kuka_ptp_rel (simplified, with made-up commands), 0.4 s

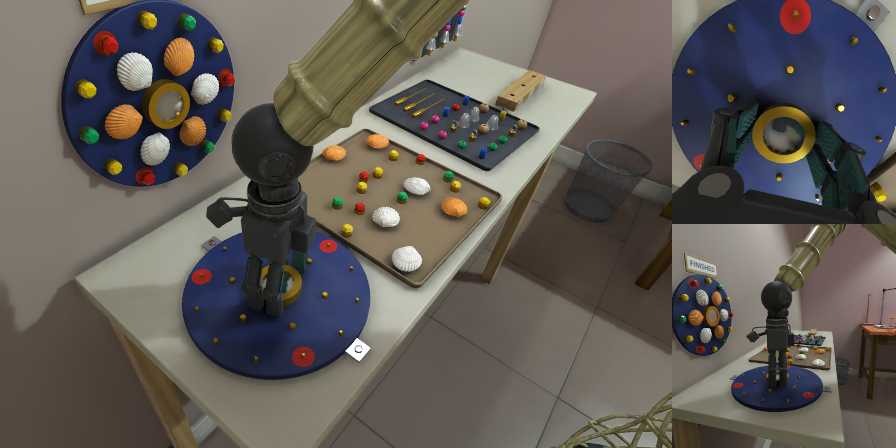R joints 122 -11 19 81 -17 -41 31, 820 61 27, 0 0 -100, 1 -100 0, 71. Torso joints 625. Base. Camera 630 418 523, 21 -70 -69, -93 -35 6

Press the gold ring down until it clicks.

PTP_REL {A1 1.62, A2 0.35, A3 0.47, A4 0.28, A5 0.42, A6 -1.38, A7 -0.31}
